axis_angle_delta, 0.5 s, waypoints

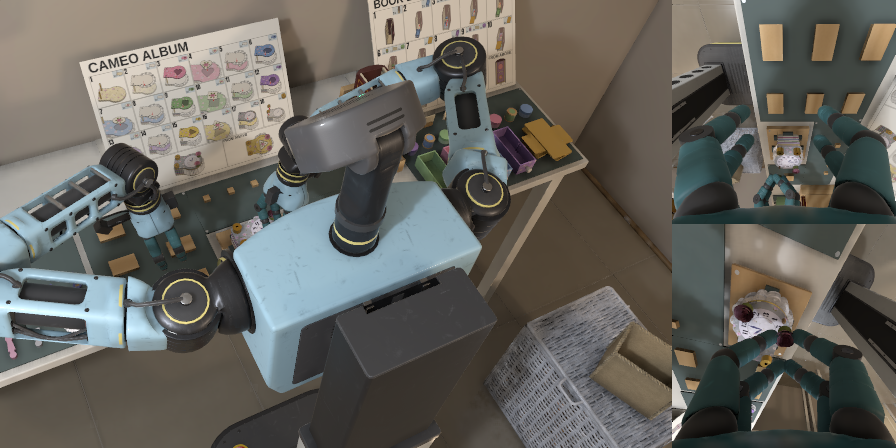R 331 -31 95, -7 20 -98, -94 -33 0, 12, tips 18 -13 131, 19 15 131, -19 6 128, -19 -6 128. L 349 188 140, 0 -18 -98, 100 -1 0, 70, tips 19 43 131, 19 -43 131, -19 -43 131, -19 43 131. Base. Camera -371 351 1204, 48 -36 -80, -46 -88 12

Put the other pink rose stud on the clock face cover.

right position: 0.0 0.0 -0.7; rotation: 0.68 0.21 0.70 0.1; gripper: 0.0; thumb: 0.0 1.0 -0.4; index: 0.0 -1.7 -0.7; middle: 0.0 -0.8 -0.4; ring: 0.0 0.8 -0.4
left gripper: 7.0; thumb: 0.0 0.0 0.0; index: 0.0 0.0 0.0; middle: 0.0 0.0 0.0; ring: 0.0 0.0 0.0
base: 0.0 0.0 0.0
